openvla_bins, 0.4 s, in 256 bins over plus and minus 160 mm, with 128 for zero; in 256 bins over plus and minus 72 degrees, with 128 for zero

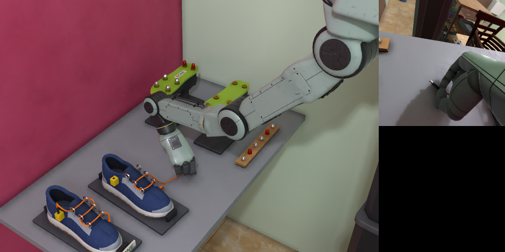R -4 153 1645, 15 68 71, 40 62 -68, 0, tips 23 46 129, 25 62 131, 8 54 76, -14 52 67. Base. Camera 1928, -1 -79 -61

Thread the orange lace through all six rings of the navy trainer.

123 114 113 145 152 152 0 128 129 127 128 128 128 128 128 128 128 128 128 128 128 128
